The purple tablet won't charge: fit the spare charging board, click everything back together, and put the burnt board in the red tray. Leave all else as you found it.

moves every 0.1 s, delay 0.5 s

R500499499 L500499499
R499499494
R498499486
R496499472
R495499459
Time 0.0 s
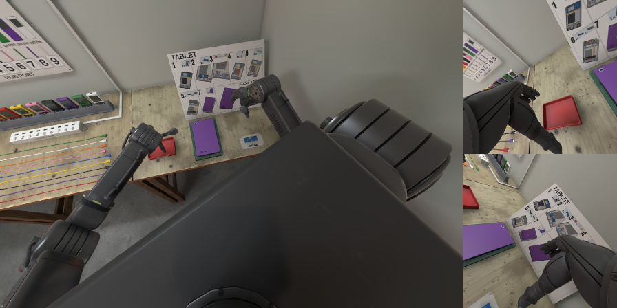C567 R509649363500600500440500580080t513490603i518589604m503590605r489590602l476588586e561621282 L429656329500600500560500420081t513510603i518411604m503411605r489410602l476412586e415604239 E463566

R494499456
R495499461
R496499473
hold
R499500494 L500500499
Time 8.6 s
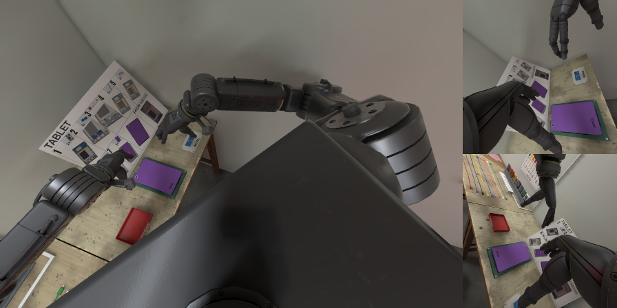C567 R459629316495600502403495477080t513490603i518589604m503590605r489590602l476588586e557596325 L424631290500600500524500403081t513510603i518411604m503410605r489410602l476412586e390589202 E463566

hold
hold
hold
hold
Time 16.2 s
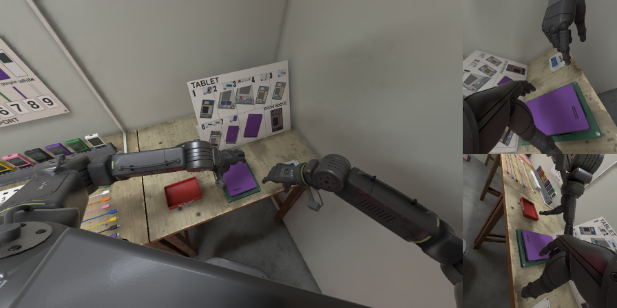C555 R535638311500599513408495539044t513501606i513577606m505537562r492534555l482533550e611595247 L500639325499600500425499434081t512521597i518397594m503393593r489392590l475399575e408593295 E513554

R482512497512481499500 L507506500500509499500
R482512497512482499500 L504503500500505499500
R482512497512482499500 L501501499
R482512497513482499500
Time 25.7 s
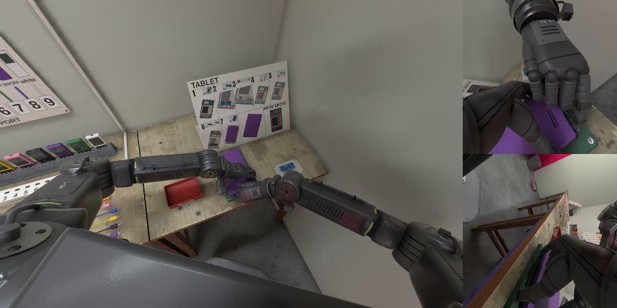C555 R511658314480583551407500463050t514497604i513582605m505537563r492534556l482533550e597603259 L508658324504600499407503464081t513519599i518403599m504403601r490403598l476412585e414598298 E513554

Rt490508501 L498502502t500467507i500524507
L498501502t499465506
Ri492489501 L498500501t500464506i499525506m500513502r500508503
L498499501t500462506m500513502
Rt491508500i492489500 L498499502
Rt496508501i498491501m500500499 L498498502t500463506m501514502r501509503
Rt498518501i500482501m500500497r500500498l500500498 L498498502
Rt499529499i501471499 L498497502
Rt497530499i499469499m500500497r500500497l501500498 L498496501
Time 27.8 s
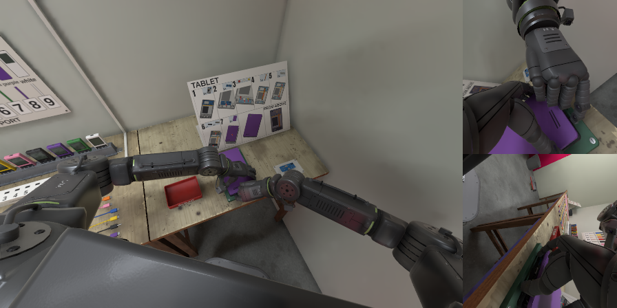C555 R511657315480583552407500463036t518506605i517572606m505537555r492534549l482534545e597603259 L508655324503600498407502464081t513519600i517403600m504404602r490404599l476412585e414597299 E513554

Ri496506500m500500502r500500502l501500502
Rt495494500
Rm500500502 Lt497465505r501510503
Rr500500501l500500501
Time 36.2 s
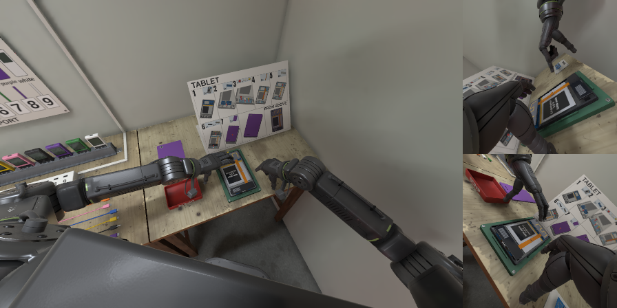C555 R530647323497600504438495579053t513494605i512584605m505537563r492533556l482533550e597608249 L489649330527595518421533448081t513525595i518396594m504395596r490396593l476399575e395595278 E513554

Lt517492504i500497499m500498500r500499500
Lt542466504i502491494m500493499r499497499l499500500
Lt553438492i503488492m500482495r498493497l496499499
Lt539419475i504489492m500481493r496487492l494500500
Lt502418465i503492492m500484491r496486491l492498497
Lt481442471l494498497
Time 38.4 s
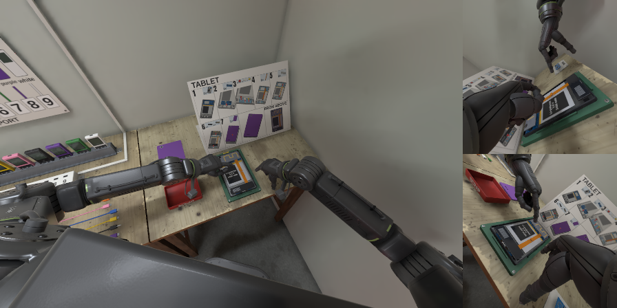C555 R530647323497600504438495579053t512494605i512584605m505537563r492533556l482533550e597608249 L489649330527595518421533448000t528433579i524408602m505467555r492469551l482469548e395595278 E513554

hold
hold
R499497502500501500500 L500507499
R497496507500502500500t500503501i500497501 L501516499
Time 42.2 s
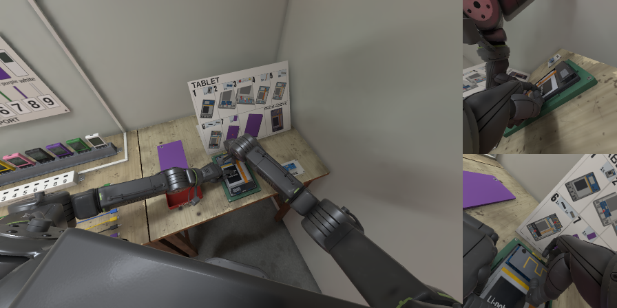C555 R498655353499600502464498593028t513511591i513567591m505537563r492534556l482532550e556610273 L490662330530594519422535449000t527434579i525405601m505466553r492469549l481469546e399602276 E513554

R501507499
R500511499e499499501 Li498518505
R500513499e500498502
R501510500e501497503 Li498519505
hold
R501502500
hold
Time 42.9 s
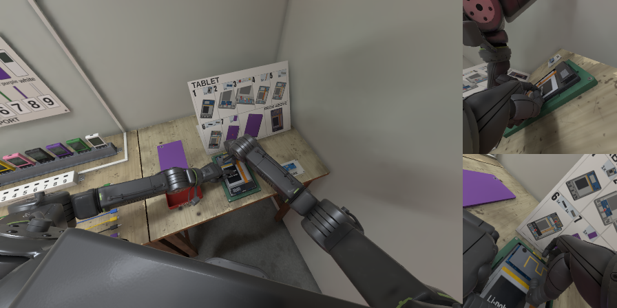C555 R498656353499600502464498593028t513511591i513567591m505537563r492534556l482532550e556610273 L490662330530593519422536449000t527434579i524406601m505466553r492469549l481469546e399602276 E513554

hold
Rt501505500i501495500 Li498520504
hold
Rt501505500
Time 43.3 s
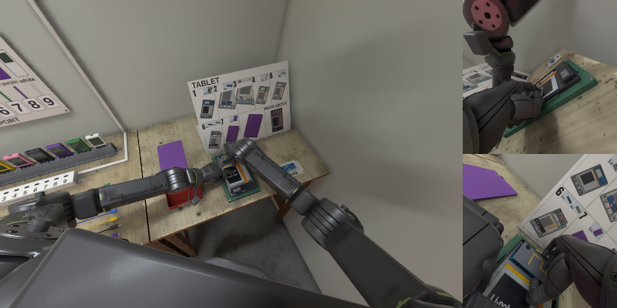C555 R498659353499600502464497593028t513511591i513567591m505537563r492534556l482532550e556609274 L490662330530593519422536449000t527434579i524406602m505466553r492469549l481469546e399602276 E513554

Ri500501500 Li498520504
Rt500503499i501495499m500500499r500500499
Rt500509497i501489496m500500497r500500497l501501498
Rt501513496i503483494 Li498520505
Rt501511498i502487496m500500497
Rt501508499i502489497m500500497r500500498l500500498
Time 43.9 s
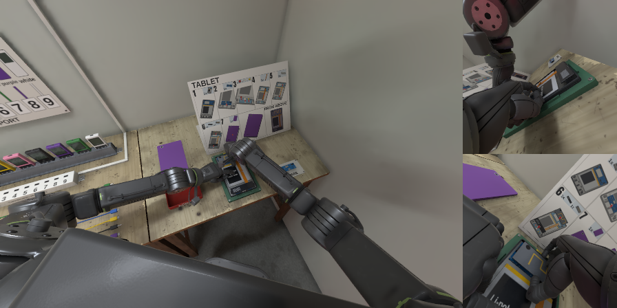C555 R498659353499600502464498593022t514516591i514565591m505537562r492534556l482532550e556609274 L490662330530593519422536449000t527434579i524408601m505466553r492469549l481469546e399602276 E513554

Rt500504500i500492498r500500498l500500498
R500499499t500501500i500495499m500500498
R501496499r499501499
R501492499
R501489499m500500501r500501501l500500501 Li498521505
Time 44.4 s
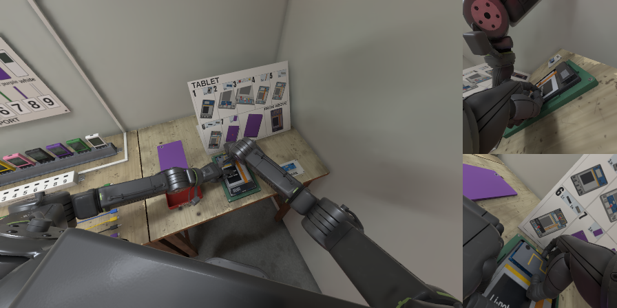C555 R498659353499600502464498593020t514517590i514563591m505537559r492534553l483533548e556609274 L490662330530593519422536449000t527434579i524407602m505466553r492469549l481469546e399602276 E513554

R501489499
hold
Rt500503499m500500501
hold
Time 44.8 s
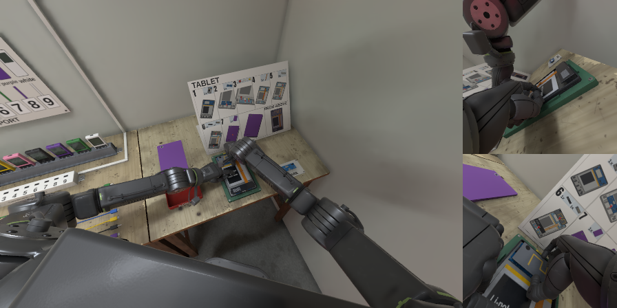C555 R498659353499600502464498593021t513516590i513563592m505537557r492534551l482533546e556609273 L490662330530593519422536449000t527434579i525407602m505466553r492469549l481469546e399602276 E513554

hold
hold
hold
Li497521504
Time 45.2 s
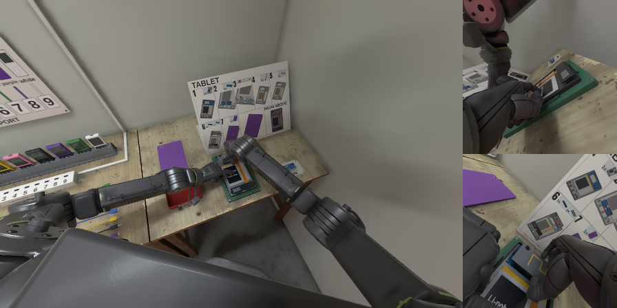C555 R498656353499600502464498593021t513516591i514562592m505537558r492535552l482533547e557609274 L490662330530593519422536449000t527434579i525407602m505466553r492469549l481469546e399602276 E513554

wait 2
R508496502 Li498521504
R517493506
R533492513
R547494519500501500500m500500499r500500499l500500499
R557496523
R561498524
R563500525m500500499
R561504524r500500499
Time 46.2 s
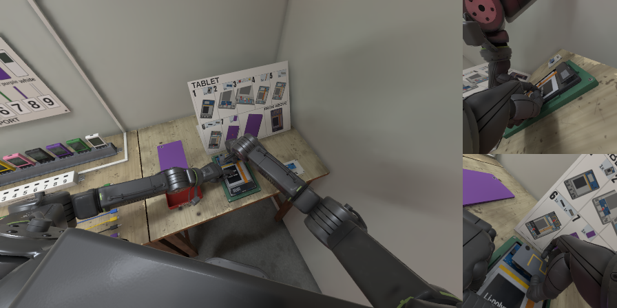C555 R500655354499600502464498593021t513516591i514562592m505537558r492535552l482533547e558609274 L490662330530593519422536449000t527434579i524408602m505466553r492469549l481469546e399602276 E513554

R549515519l500501499
R535526513m500500499
R519527507
R509522503
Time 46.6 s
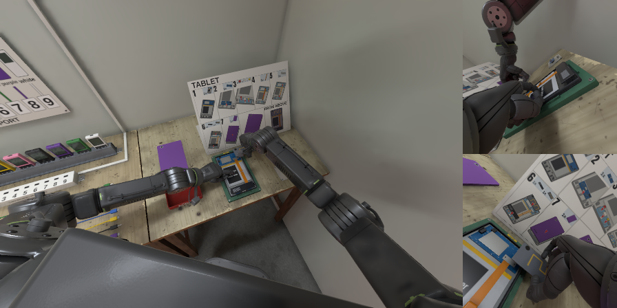C555 R517654361499600502465498593021t513516591i514562592m505537558r492535551l482533546e566606275 L490662330530593519422536449000t527434579i524408602m505466553r492469549l481469546e399602276 E513554

R503513500
Rt500502500i500497499 Li498520505
R500502499t500501500i500499500
Rt500499500i500501500
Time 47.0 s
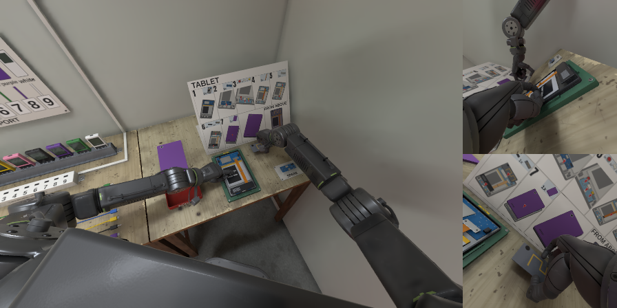C555 R534658367499600502465498593021t513516591i514562592m505537557r492535550l482534546e570603277 L490662330530593519422536449000t527434579i524408602m505466553r492469549l481469546e399602276 E513554

Rt500498500i500502500
Rt500497500i500502500 Li498520504
Rt500497500i500503500
Rt498497500i499503500
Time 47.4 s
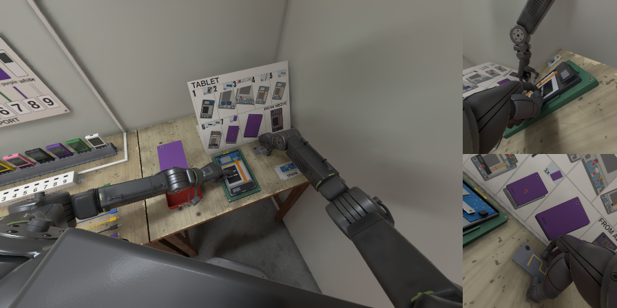C555 R536663368499600502465498594021t513516591i514562591m505537556r492535550l482534545e569603277 L490662330530593519422536449000t527434579i524408602m505466553r492469549l481469546e399602276 E513554

Rt498497500
hold
Rt500498500
Rt501499500
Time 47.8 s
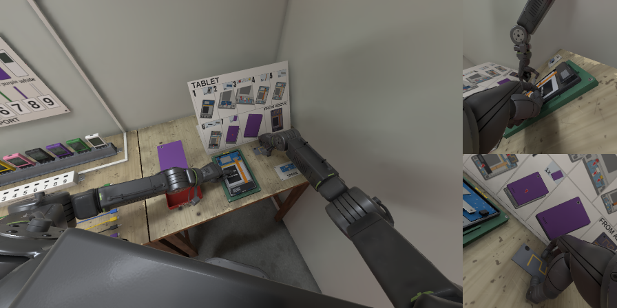C555 R536664368499600502465498594025t513513591i514565592m505537556r492535550l482534545e569603277 L490662330530593519422536449000t527434579i524408602m505466553r492469549l481469546e399602276 E513554

hold
Rt502499500
hold
hold
R500494500
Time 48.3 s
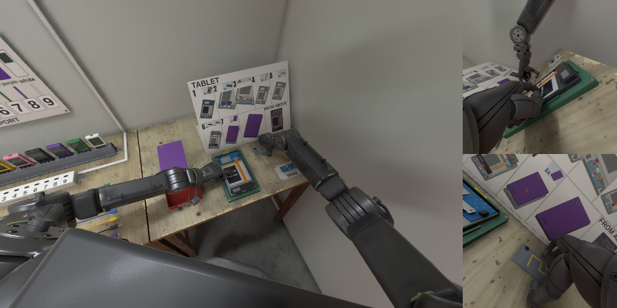C555 R536663368499600502465498594028t512511591i513567592m505537556r492535550l482534545e569603277 L490662330530593519422536449000t527434579i524408602m505466553r492469549l481469546e399602276 E513554

R499487498t501500500
R494478488t500501500m500500502r500500501l500500501
R487473475t500502500i500497500m500500506r500499505l501499505e523508485
R479477460t500505500i500495500
R473484448t501505500i501495500
R469492441t501505500i501495500
R467496438
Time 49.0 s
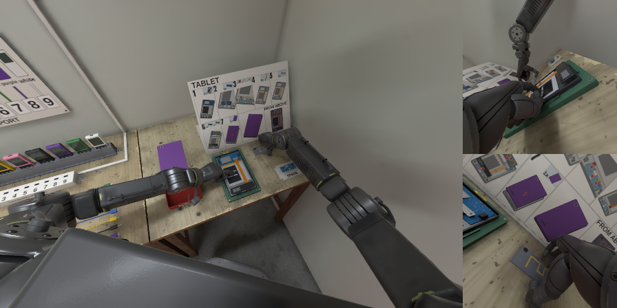C555 R536661368499600502465498594029t513510591i513567592m505537556r492535550l482534545e569603277 L490662330530593519422536449000t527434579i524408602m505466553r492469549l481469546e399602276 E513554

R466499437t500502500i500498500
R466500438
R467501438t500502500
R468501440t500499499i500498499
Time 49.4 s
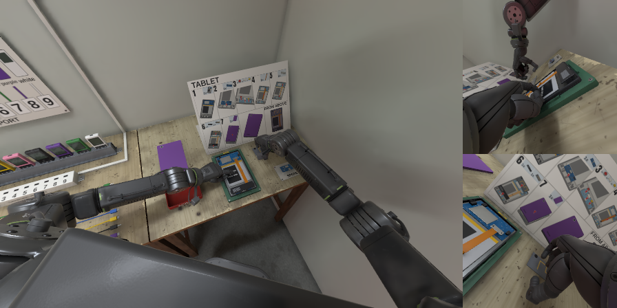C555 R527653353500600503465497594021t514515591i514562592m505537562r492534555l483533550e578609268 L490662330530593519422536449000t527434579i524408602m505466553r492469549l481469546e399602276 E513554

R473503451500500501500t500502499i501496498m500500498r500500498l500500498e496513476
R479504463t500501500i500501500m500500501r499500500l500499500
R488504478i500502501m500500501
Rr500500501l500500501
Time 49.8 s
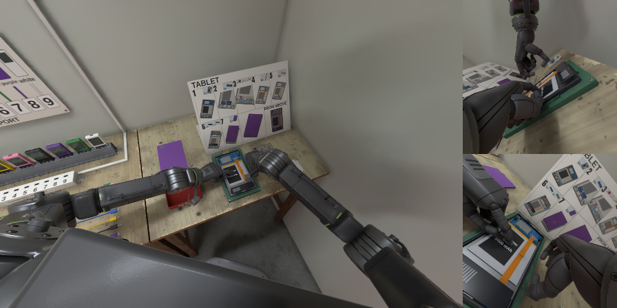C555 R518653335500600503465497594018t514518591i514560592m505537562r492534555l483533550e579614259 L490662331530593519422536449000t527434579i524408602m505466553r492469549l481469546e399602276 E513554

hold
hold
hold
hold
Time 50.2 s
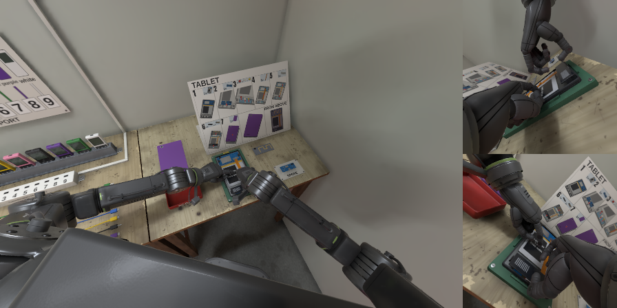C555 R509654320499600503465497594016t514519590i514558591m505537562r492533555l482533550e577619251 L490662331530593519422536449000t527434579i524408602m505466553r492469549l481469546e399602276 E513554

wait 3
R500505500500499500500
R500510500
R500513499
R500511499
R500507499
hold
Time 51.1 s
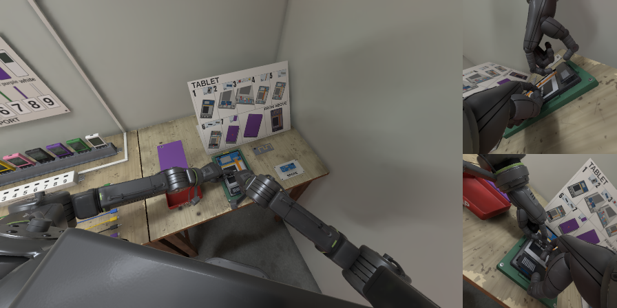C555 R508655318499600503465497594016t514519591i514560592m505537563r492534555l482533550e577620249 L490662331530593519422536449000t527434579i524408602m505466553r492469549l481469546e399602276 E513554

hold
R500501500
Rt500505500i500495500
hold
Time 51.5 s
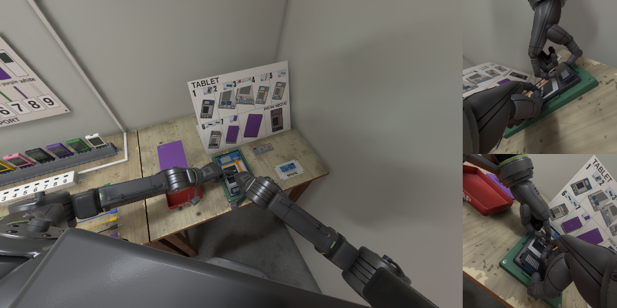C555 R508658318499600503464497593016t514519591i514560592m505537563r492534555l482533550e576621249 L490662331530593519422536449000t527434579i524408602m505466553r492469549l481469546e399602276 E513554

Rt501504500i501495500
Rt500502499i500498499m500500499
Rt501506497i501494497m500500498r500500498l500500498
Rt501511495i502489494m500500497
Rt501514494i502487494m500500497r500500497
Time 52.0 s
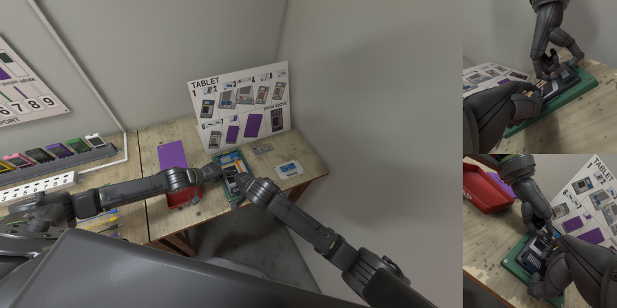C555 R508659318499600503464497593015t514520591i514558592m505537563r492534555l482533550e576621248 L490662331530593519422536449000t527434579i524408602m505466553r492469549l481469546e399602276 E513554

Ri502488495m500500497l501500498
Rt501515494i502487495m500500497r500500498
Rr500500498l501500498
Rm500500497r500500498l500500498
Rr500500498l500500498
Rm500500498r500500498l500500498
Rm500500498r500501498
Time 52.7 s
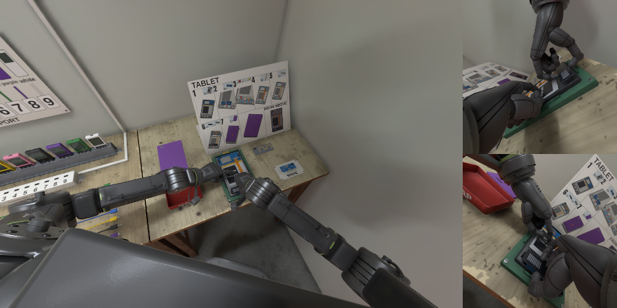C555 R508659318499600503464497593014t514521591i514557591m505537558r492533552l483533547e576621248 L490662331530593519422536449000t527434579i524408602m505466553r492469549l481469546e399602276 E513554

Rm500500498l500501498
Rt502515493
Rm500501499r499501499
Rm500501499l500501499
hold
Rr500501499
hold
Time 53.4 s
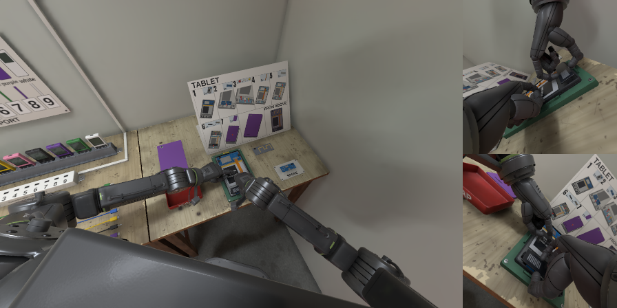C555 R508659318499600503464497593014t514521591i514557591m505538553r492535548l482534543e576621249 L490662331530593519422536449000t527434579i524408602m505466553r492469549l481469546e399602276 E513554

Rr500501499
hold
hold
hold
hold
Li499519504
hold
hold
hold
hold
hold
hold
Li498520504
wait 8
Ri502488495
hold
hold
hold
Li498519505
hold
hold
hold
hold
hold
R500498500
R500495500
R500491500
R500488499t501511496i502488494
R500490499t501508498i502491496m500500501r500500501l500500501 Li498519504
R501494500t500504499i501494498m500499502r500500502
R501497500t500503499i501495498m500499503r500499503l500499502
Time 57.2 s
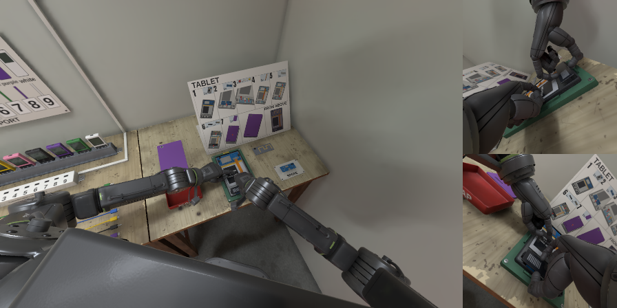C555 R508659318499600503464497593014t514521591i514557592m505538553r492536547l482535543e576621248 L490662331530593519422536449000t527434579i524407602m505466553r492469549l481469546e399602276 E513554

Rm500499503r500499503l501499503 Li497520504
hold
Ri500496499m500500502r500500502
Rt501505498m500500502l500500501
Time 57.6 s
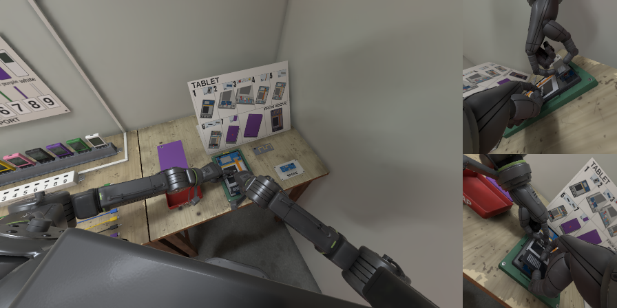C555 R508656318499600503464497593011t514523591i514556592m505538553r492536547l482535543e577620249 L490662331530593519422536449000t527434579i525407602m505466553r492469549l481469546e399602277 E513554

hold
Rt501507497i501494498
Rt501508497i501493497m500500499r500500499
hold
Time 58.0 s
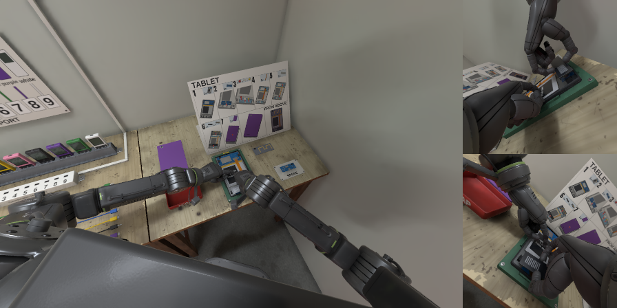C555 R508655318499600503464497593011t514522591i515555591m505537556r492535551l482534546e577620249 L490662331530593519422536449000t527434579i524408602m505466553r492469549l481469546e399602276 E513554

Rt501509496i501492497l500500499
Rt502510496m500500499r500500499
Rt502511495i502491496m500500499
Li498519504
Rt502512495i502489496m500500498r500501499l500501499
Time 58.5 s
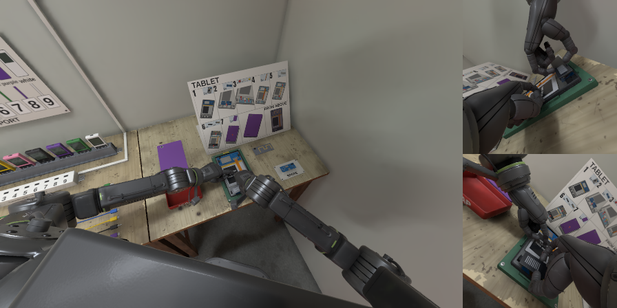C555 R508655318499600503464497593011t514522591i514555592m505537558r492535551l482534546e577620249 L490662331530593519422536449000t527434579i524408602m505466553r492469549l481469546e399602276 E513554

R502499503t502513494i502489495r500501498l500501498
R506496509t501512495i501490496
R514495519t502510495i501491496m500501498r500500498
R523495531500501500500t501510496i500492497l500500499
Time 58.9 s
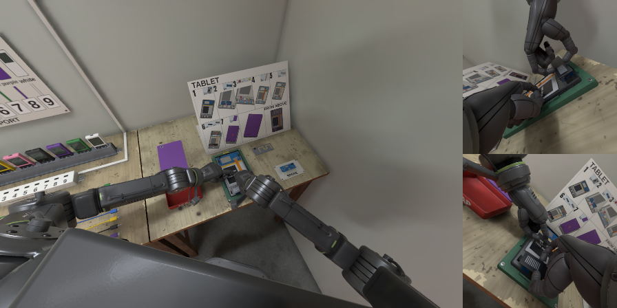C555 R508655318499600503464497593011t514522591i514555592m505537556r492535550l482534546e577620249 L490662331530593519422536449000t527434579i524408602m505466553r492469549l481469546e399602276 E513554

R531496541500502500500t502509496i501493497
R535497547500502500500 Li498520505
R538498550500502500500t501508496
R538498551501502500500i501494498
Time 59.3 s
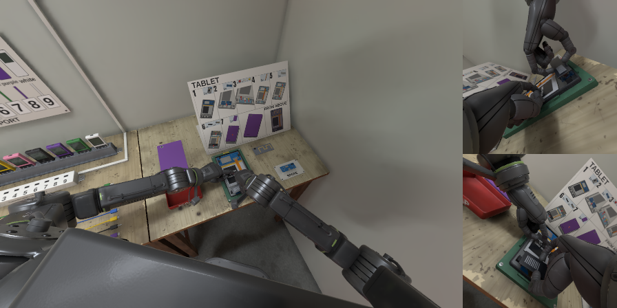C555 R509655320499600503464497593011t514522591i515555592m505537554r492536548l482535544e577619251 L490662331530593519422536449000t527434579i524408602m505466553r492469549l481469546e399602277 E513554

R538500550501502500500r499501499
R537504550501502500500t501508497
R532512543
R524522531501502500500
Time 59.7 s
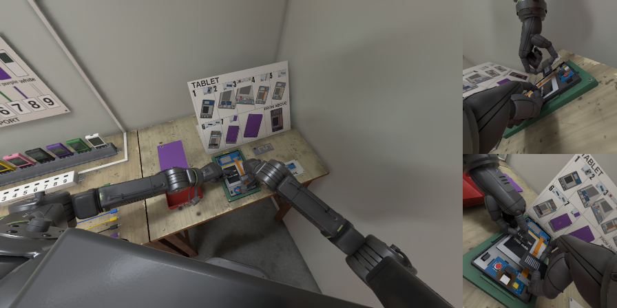C555 R517654331499600502465497594012t514522591i514555592m505538553r492536547l481535543e580616255 L490662331530593519422536449000t527434579i524408602m505466553r492469549l481469546e399602276 E513554

R514526518 Li498520504
R507524507
R502516502
hold
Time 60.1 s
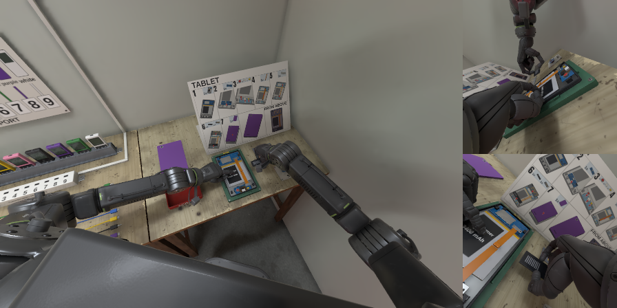C555 R531655350499600502467497594012t514522591i515556592m505538553r491536547l481535543e581609265 L490662330530593519422536449000t527434579i524408602m505466553r492469549l481469546e399602276 E513554

Rt500504499i500497499
R500502499t501500500i500499500
Rt500499500i500501500
Rt500498500i500502500
